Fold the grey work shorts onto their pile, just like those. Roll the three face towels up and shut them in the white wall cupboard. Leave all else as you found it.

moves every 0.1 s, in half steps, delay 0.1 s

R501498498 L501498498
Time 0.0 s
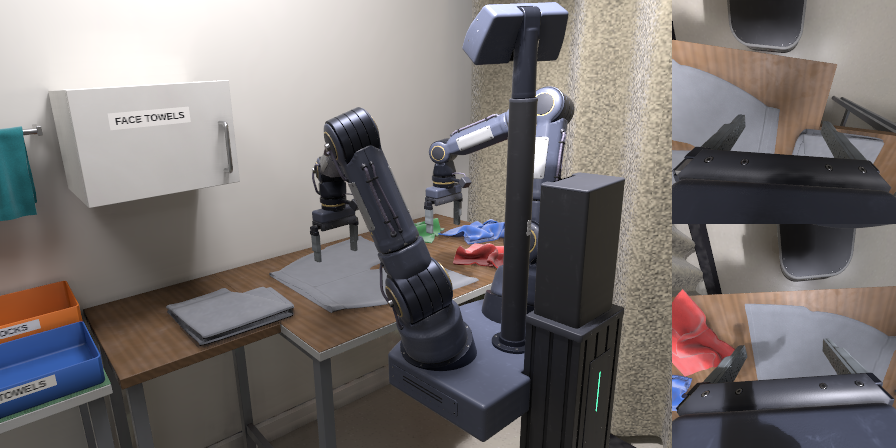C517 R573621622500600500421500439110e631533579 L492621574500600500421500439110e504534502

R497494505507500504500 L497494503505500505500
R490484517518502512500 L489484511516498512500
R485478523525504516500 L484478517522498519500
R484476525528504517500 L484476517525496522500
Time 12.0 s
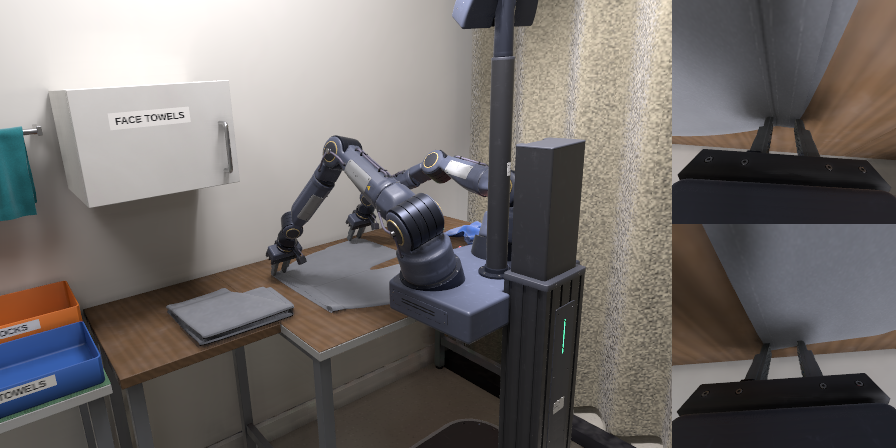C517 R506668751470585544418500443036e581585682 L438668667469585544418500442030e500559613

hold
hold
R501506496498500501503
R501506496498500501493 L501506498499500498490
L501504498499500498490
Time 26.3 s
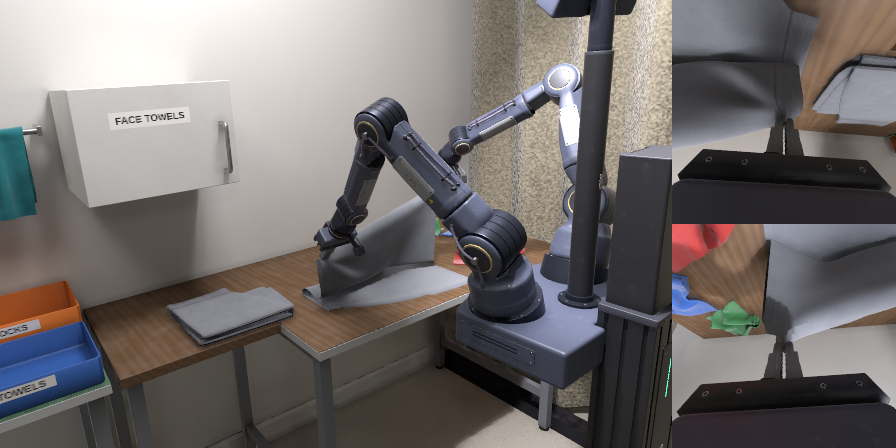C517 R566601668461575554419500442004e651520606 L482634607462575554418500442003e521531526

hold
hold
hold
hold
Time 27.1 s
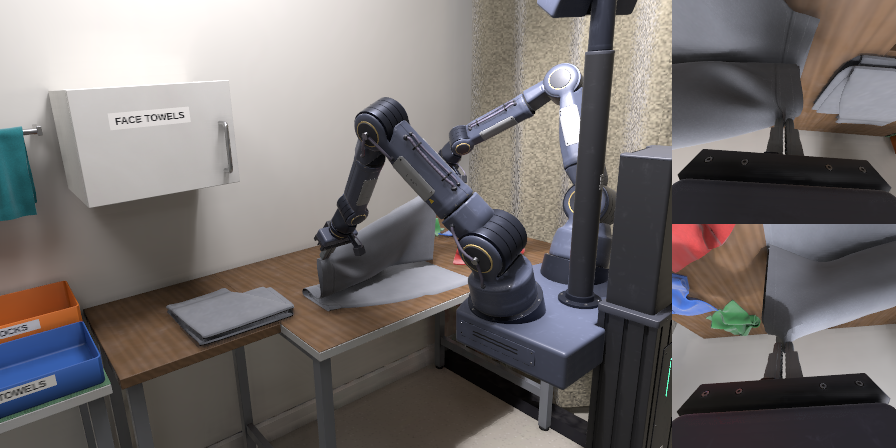C517 R566602668461575554419500442004e651520607 L482634607462575554418500442003e521531526

hold
hold
hold
hold
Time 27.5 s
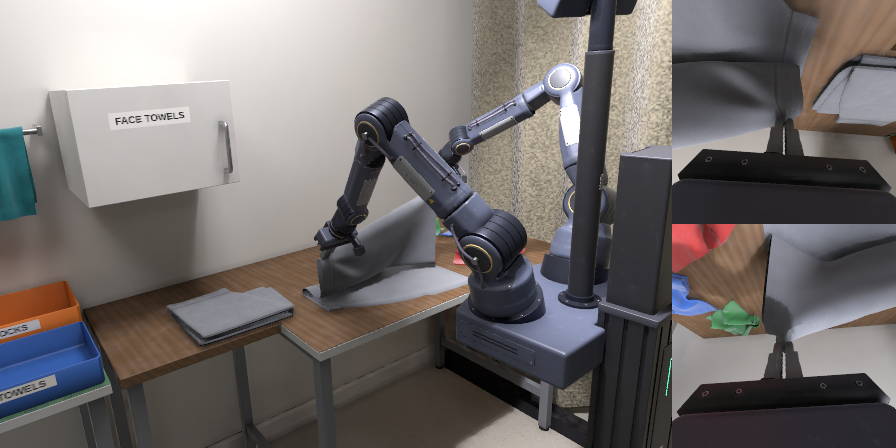C517 R566602668461575554419500442004e651520607 L482634607462575554418500442003e521531526

hold
hold
hold
hold
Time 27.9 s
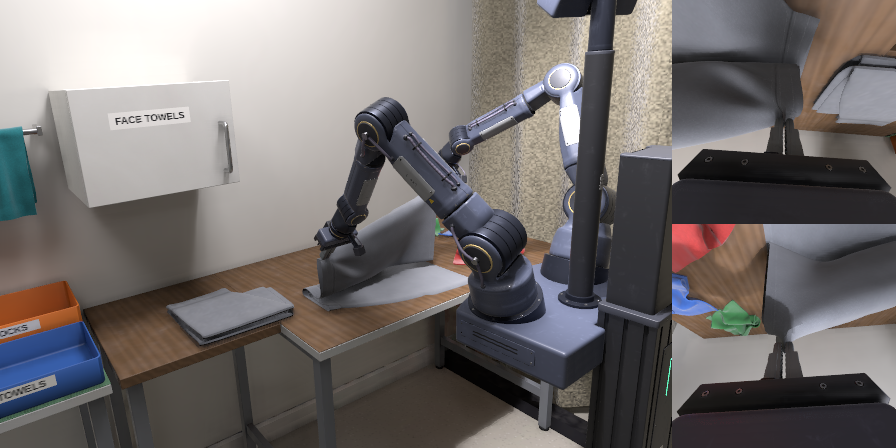C517 R566602668461575554419500442004e651520607 L482634607462575554418500442003e521531526

hold
hold
hold
hold
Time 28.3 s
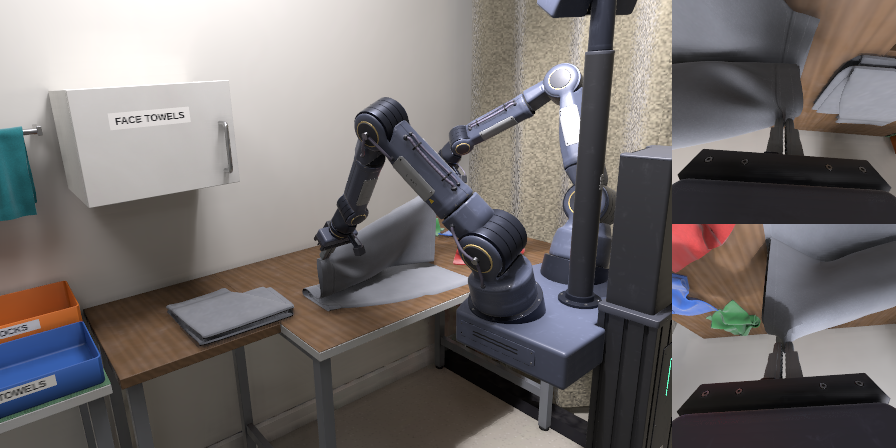C517 R566602668461575554419500442004e651520607 L482634607462575554418500442003e521531526

R486494518 L495498505
R468490536 L489498513501500502500
R462492543501502502500 L486500518
R465494539502502501500 L488500518502500501500
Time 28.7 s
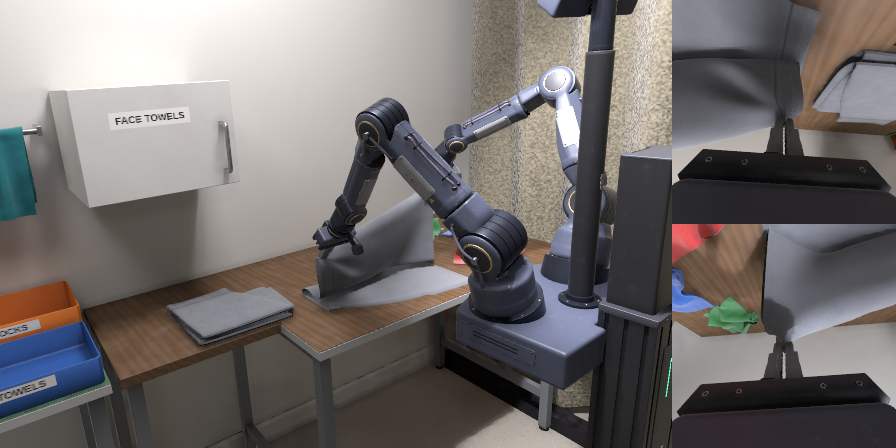C517 R560601674461575554419500442004e647523610 L480634610461575554419500442003e522532529

R470506533 L490504515
R472520528 L491510511
R483532515 L496518507
R499532498 L502520499
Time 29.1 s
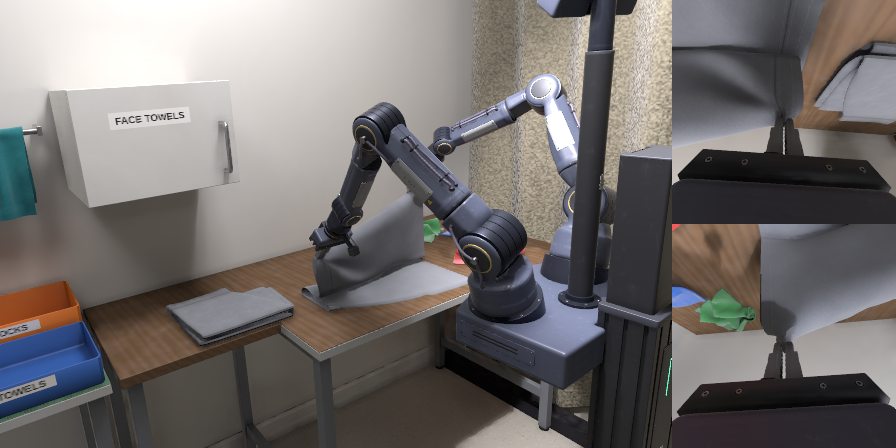C517 R555604680462575554418500442004e641527615 L478636613461574555418500442003e519535530

R517526472 L507518488500500500500
R529520455 L512514482
R532520450 L512514482
R531524452 L510514485
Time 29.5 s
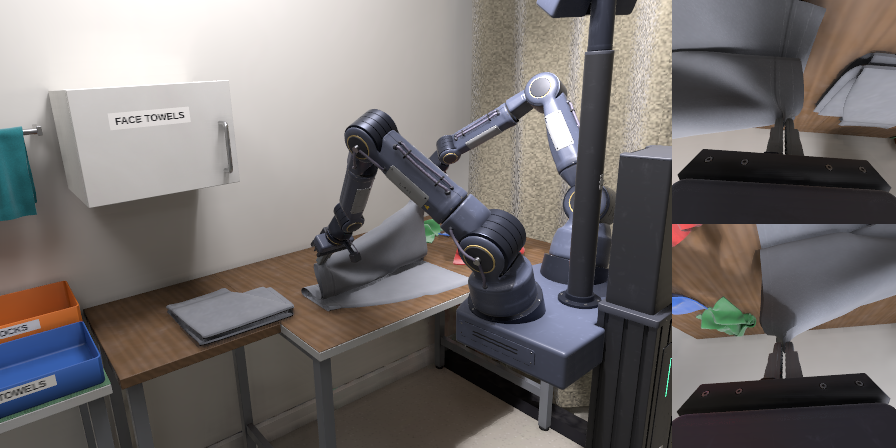C517 R559610673461574555418500442004e642524611 L479640610461574555418500442003e515538527

R530528457 L510514485
R529530461 L509512487
R527532462e500494492 L509512487
R526534460 L509514489
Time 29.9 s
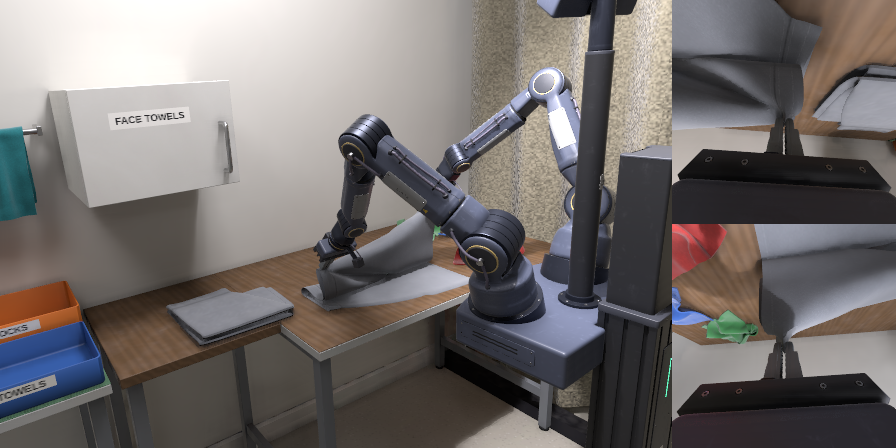C517 R565616664461574555418500442004e642522607 L481643608461574555418500442003e512540524

R527532462 L508512490
R527534464 L509512487
R527536464 L509512487
R525536464 L508514490
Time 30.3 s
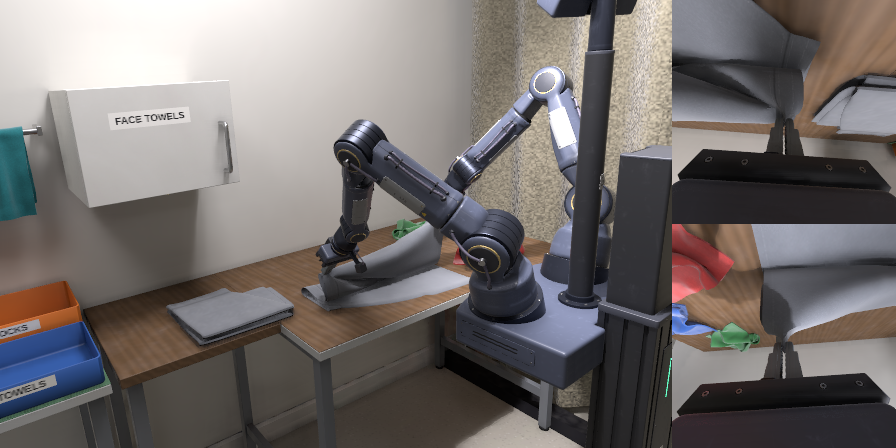C517 R570623657461574555418500442004e642521607 L482646605461574555418500442003e509543522

R526536466 L508514492
R524536467 L508514490
R526538466 L508514490
R524538465 L506516490
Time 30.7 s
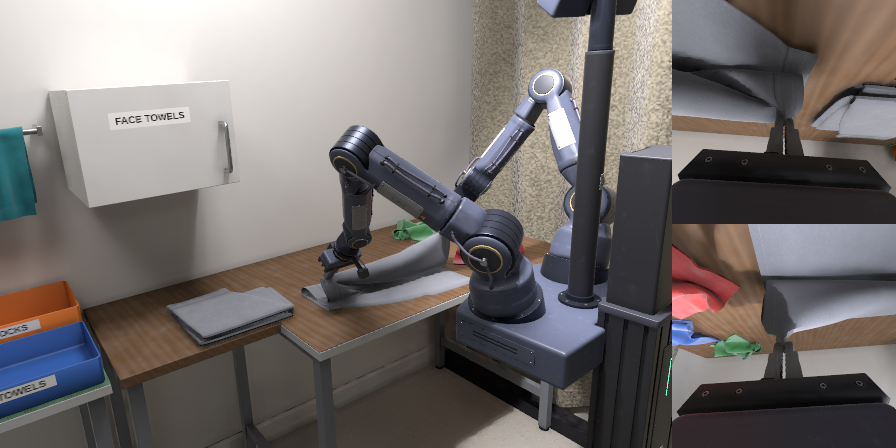C517 R575631650461574555418500442004e643524610 L484649604461574555418500442003e507546521

R524538465 L506516490
R524538467 L506516490
R523538469 L508516492
R523542469 L508516490e492516500
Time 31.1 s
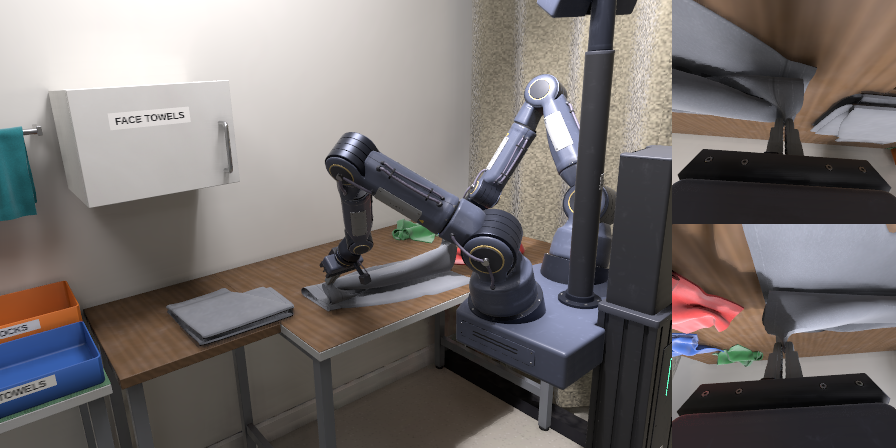C517 R580639643461574555418500442004e641528616 L485653602461574555418500442003e504549520

R521544471 L508516492e492514502
R521544471 L506516490e492514500
R519544472 L506518492
R519544472e471542531 L506518492
